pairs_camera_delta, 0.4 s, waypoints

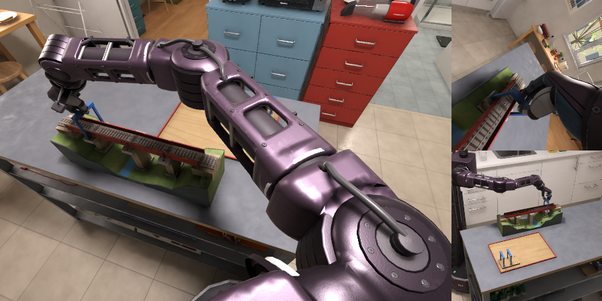R -376 -105 569, 7 40 92, -97 -20 16, 7, tips 12 28 104, 19 49 105, 5 47 105, -8 36 47, -18 35 42. Base. Head -37 53. Camera 598, 0 -61 -80

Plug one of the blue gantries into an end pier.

position x=+0 y=+1 z=+1 rotation rx=-0.1 ry=+0.1 rz=-0.1 grip=+13 thumb thumb_x=+0 thumb_y=-9 thumb_z=+0 index index_x=+0 index_y=+8 index_z=+0 middle middle_x=+0 middle_y=+10 middle_z=+0 ring ring_x=+0 ring_y=-1 ring_z=+1 little little_x=+1 little_y=-1 little_z=+1 | base forward=+0 left=+0 turn_left=+0.0
